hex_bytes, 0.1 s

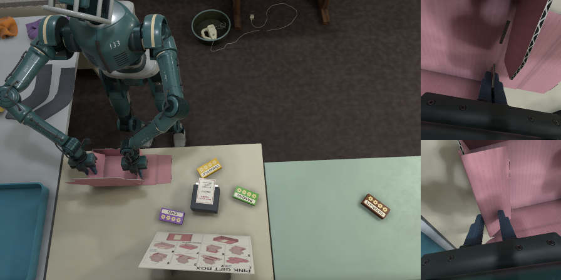R -639 1435 417, 5 96 -26, 100 -4 5, 28. L -422 1482 413, 2 95 -31, 100 0 5, 2. Base. Camera 1512, -5 93 37, 100 5 0

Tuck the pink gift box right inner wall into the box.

84B7E584984984E83E77C800800800800800800FFC800800800
